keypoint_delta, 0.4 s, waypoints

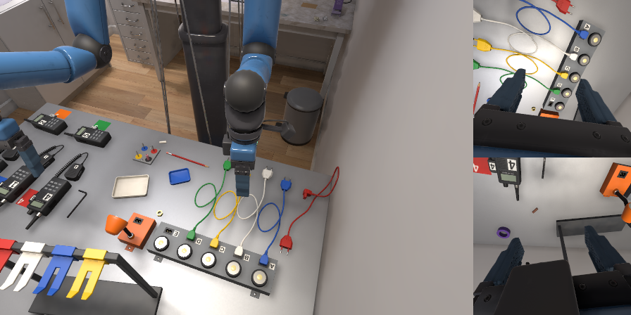R -512 502 367, 3 96 -26, 100 -3 2, 94. L 20 522 360, 2 99 -17, -13 -17 -98, 76. Base. Camera 760, 0 78 63, 100 0 0

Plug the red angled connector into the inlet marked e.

R500500500 L544521523566501518456500480
